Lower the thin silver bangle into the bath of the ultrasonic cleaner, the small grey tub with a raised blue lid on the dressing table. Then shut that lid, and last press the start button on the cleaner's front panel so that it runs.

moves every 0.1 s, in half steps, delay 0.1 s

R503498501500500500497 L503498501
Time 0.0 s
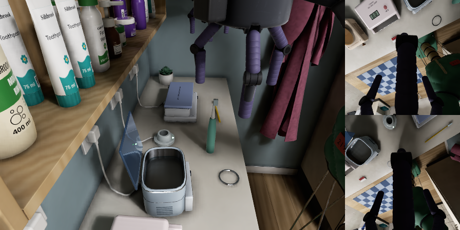C533 R525544421500600500510500599102e609459429 L520536318500600500510500599102e601453292

R506510491500496500500
R511528480500488500496
R517556464500478500500
R522580451500468500497 L502496499
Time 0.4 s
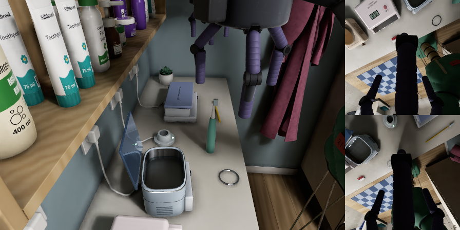C533 R526548419500600500505500600098e609459428 L520536319500600500510500599102e601453292

R527598440500462500500
R530608434500458500500
R530612431500456500500
R532614430498456501497
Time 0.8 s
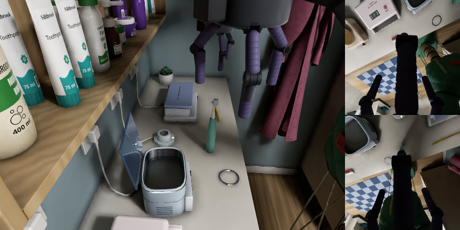C533 R530565409501600500482500598096e605462425 L520536318500600500510500599102e601453292

R532614430498456501500
R532614430498456501500
R530614431499456503500
R532614430501456502497
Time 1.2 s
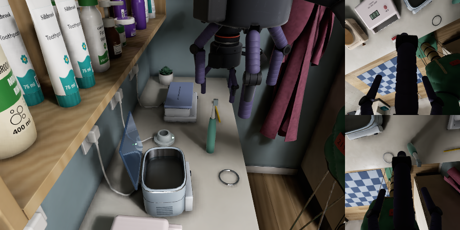C533 R534585397500600500458500591093e599468421 L520536318500600500510500599102e601453292

R530614431501456502500
R531614432500456500500
R529618436498460501500
R526620443498464501500
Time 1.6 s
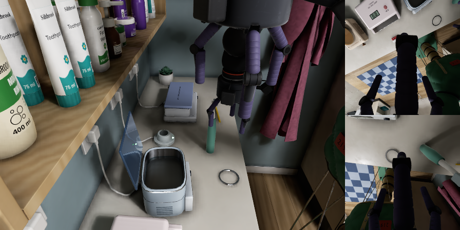C533 R539604386500600501437500578090e590478414 L520536318500600500510500599102e601453292

R521622456498472501500
R515624473498480501500
R510612486
R505592494
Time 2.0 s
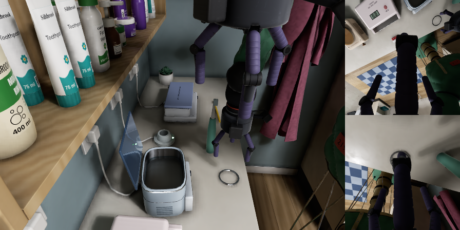C533 R541624380501600500427500569090e582491410 L520536318500600500510500599102e601453292

R503560498
R503530501
hold
hold
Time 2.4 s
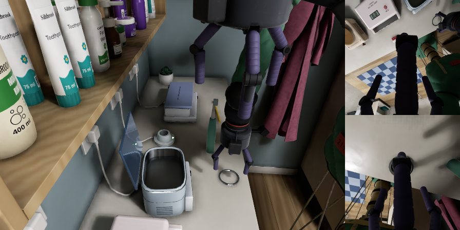C533 R542632380500600500427500568090e579497409 L520536318500600500510500599102e601453292

R501498502
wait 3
R503496501
R503494501
hold
hold
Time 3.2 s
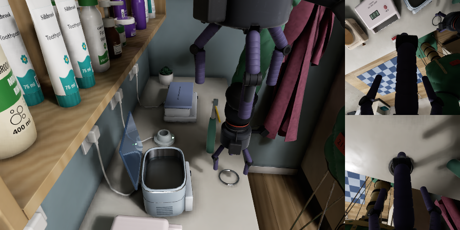C533 R542632380500600500427500568090e580497409 L520536318500600500510500599102e601453292

hold
R503500501
R503514501
R502530499
R501546497
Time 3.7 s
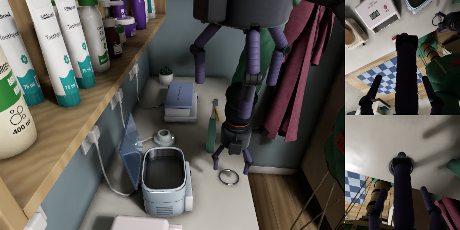C533 R542633380500600500427500568090e579498409 L520536318500600500510500599102e601453292

R501552497
R503550498
R502540499
R503524501
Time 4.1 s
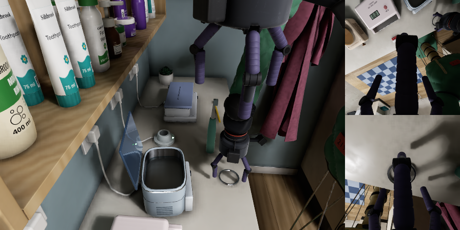C533 R541642379500600500427500569090e576506408 L520536318500600500510500599102e601453292

hold
hold
R500498500500500500468
hold
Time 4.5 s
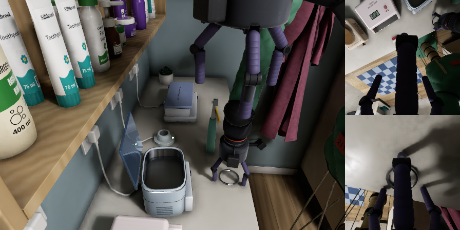C533 R542644379500600500427500568090e576508408 L520536318500600500510500599102e601453292

hold
hold
hold
hold
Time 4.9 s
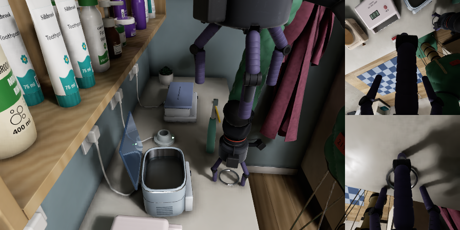C533 R541644379500600500427500568073e576508408 L520536318500600500510500599102e601453292

R506500501
hold
hold
R506500501500500500492
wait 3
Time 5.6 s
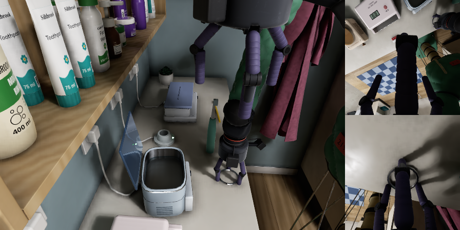C533 R541644379500600500427500568064e576507408 L520536318500600500510500599102e601453292

hold
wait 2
R504478502
R503454501
R492420498499504503500
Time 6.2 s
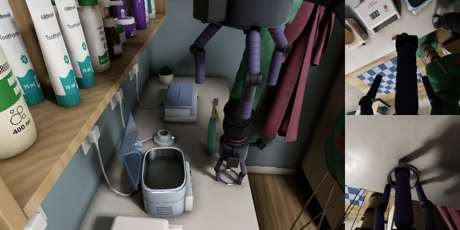C533 R542643379500600500427500568064e577505408 L520536318500600500510500599102e601453292

R485398496499510506500
R467384491498518508500
R453382488499524513500
R440386483497528514500
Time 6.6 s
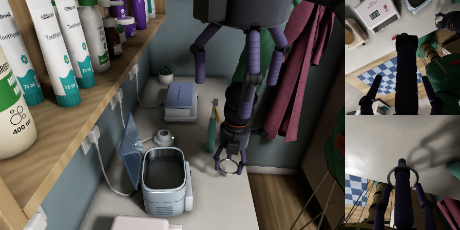C533 R538627378496600500432498573064e582492408 L520536318500600500510500599102e601453292

R429394481497530517500
R411410476497526517500
R399432472497522514500
R386458469499514513500
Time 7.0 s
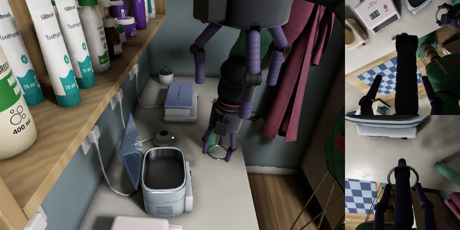C533 R525611375487599500444493583064e584486406 L520536318500600500510500599102e601453292

R380482466500508510500
R380496466500504510500
R385504467498500508500
R404504473498500508500
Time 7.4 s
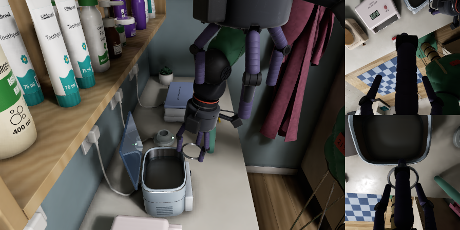C533 R506608369482598500449491586064e577494400 L520536318500600500510500599102e601453292

R429504481
R458500488
hold
R494496499
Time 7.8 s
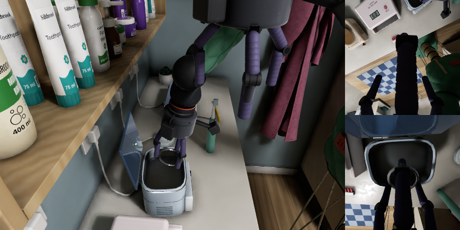C533 R494609366480598500449490586064e573500397 L520536318500600500510500599102e601453292

hold
hold
R501516502500500493500
R501532502500500486500
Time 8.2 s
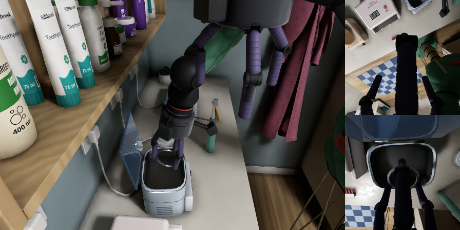C533 R493609366480598499449490586064e572501396 L520536318500600500510500599102e601453292

R499550503501500477500
R499558503502500474500
R501564502500500476500
R504564502499500481500
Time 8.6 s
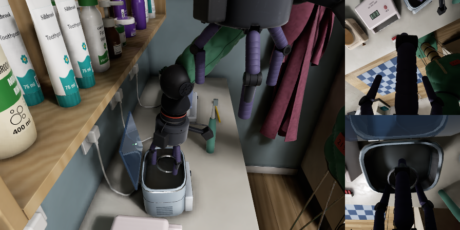C533 R493617366492600500449496586064e567513394 L520536318500600500510500599102e601453292

R504558502499500488500
R504548502500500493510
R503532501
hold
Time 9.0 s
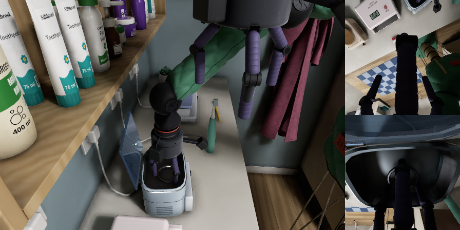C533 R493627366500600500448500586064e565522392 L520536318500600500510500599102e601453292

hold
hold
hold
R504476502499500503500
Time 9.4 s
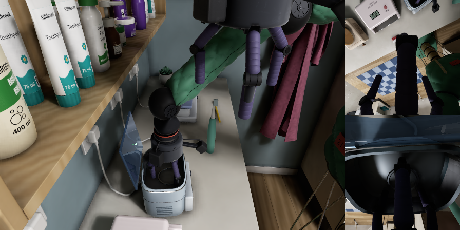C533 R493629366500600500448500586074e565523392 L520536318500600500510500599102e601453292

R501452502498500508500
R499422503500500517497
R498406501500500524494
R497402502499500534500
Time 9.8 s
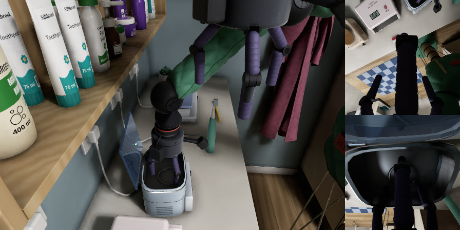C533 R493621366494600500449497586074e567512394 L520536318500600500510500599102e601453292

R494406502498500540494
R494412502498500543500
R490414500499498544500
R477408499499498544500
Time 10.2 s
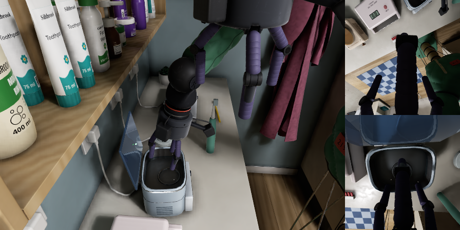C533 R491606366472596500451486586065e575496398 L520536318500600500510500599102e601453292

R463404499499500544500
R443400498498500540500
R428406498499500534497
R422438500499500527500
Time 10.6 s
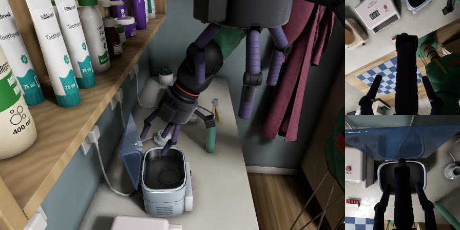C533 R484591366450587499455475586065e581490399 L520536318500600500510500599102e601453292

R425478500501500519500
R441512502
R457526501
R477522501499500503500
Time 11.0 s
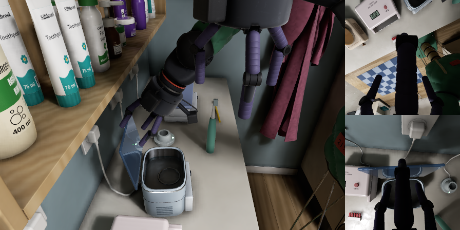C533 R472588365442581499457471586062e577495397 L520536318500600500510500599102e601453292

R491512501
hold
hold
hold
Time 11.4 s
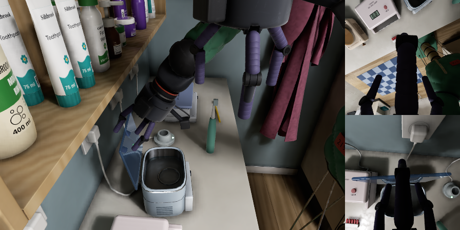C533 R470590365441581499458470586062e576497397 L520536318500600500510500599102e601453292

hold
hold
hold
hold
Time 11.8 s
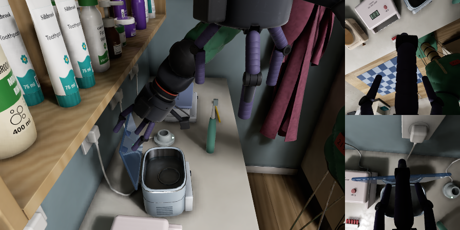C533 R470590365441581499458471586062e576498397 L520536318500600500510500599102e601453292

hold
R504496502
hold
hold
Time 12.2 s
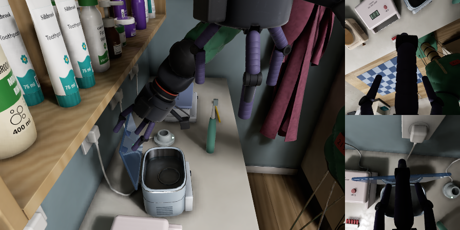C533 R470590365441581499458470586062e576497397 L520536318500600500510500599102e601453292

R526498502
R546500503
R569498501
R584496503
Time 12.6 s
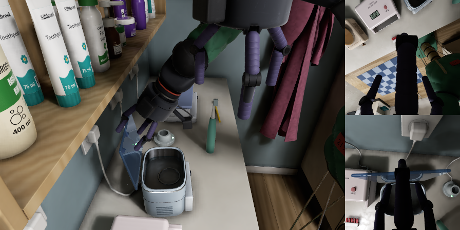C533 R474590366441581499458470586062e580495398 L520536318500600500510500599102e601453292

R592502503
R593512502
R589530502
R582546502
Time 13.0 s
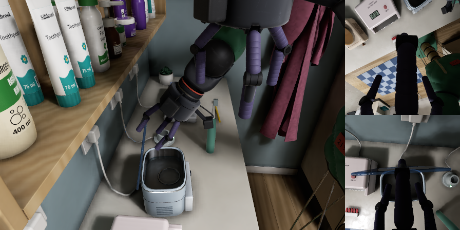C533 R488591366441581499458470586062e589491400 L520536318500600500510500599102e601453292

R570558503501500497500
R561562504
R551564504
R543562502
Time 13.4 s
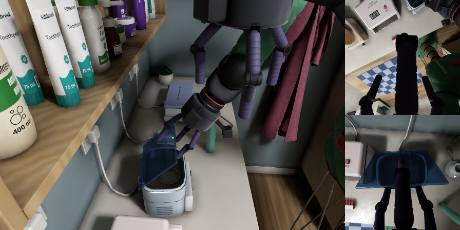C533 R499601366442581499457471586062e593495400 L520536318500600500510500599102e601453292

R533554502
R527548501499500498500
R518542502
R513538501
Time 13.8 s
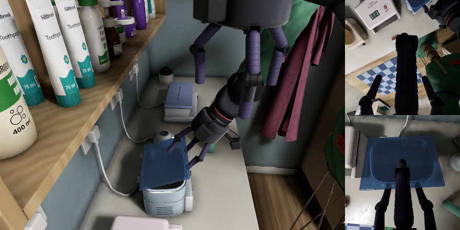C533 R504610366442582499457471586062e595501400 L520536318500600500510500599102e601453292

R508534502
R506528501
R504516502
hold
